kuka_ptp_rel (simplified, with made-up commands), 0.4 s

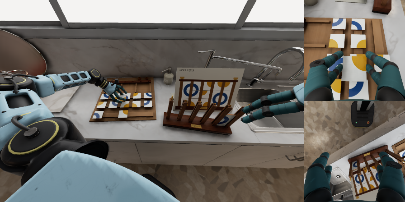R joints -37 135 68 110 -51 94 150, 380 -158 1306, 0 0 -100, 0 100 0, 112, tips 19 -66 131, 19 66 131, -19 66 131, -19 -66 131. L joints 83 92 -107 83 135 -56 3, 434 472 1012, 34 -51 -79, -83 -56 0, 50, tips 18 33 131, 19 -33 131, -19 -35 131, -19 35 131. Torso joints 834. Base. Head 32 49. Camera 120 42 1531, 56 34 -75, 52 -85 0

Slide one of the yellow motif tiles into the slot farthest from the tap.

R: PTP_REL {A1 0.01, A2 -0.10, A3 -0.02, A4 0.03, A5 -0.03, A6 0.02, A7 -0.05}
L: PTP_REL {A1 0.02, A2 0.03, A3 0.02, A4 0.10, A5 -0.09, A6 0.03, A7 0.10}
L: GRIP(50.4)
L: SET_middle({middle_x 0.0, middle_y 1.0, middle_z 0.0})
L: SET_ring({ring_x 0.0, ring_y -1.0, ring_z 0.0})
SET_base({forward 3.3, left 17.0, turn_left 0.00})
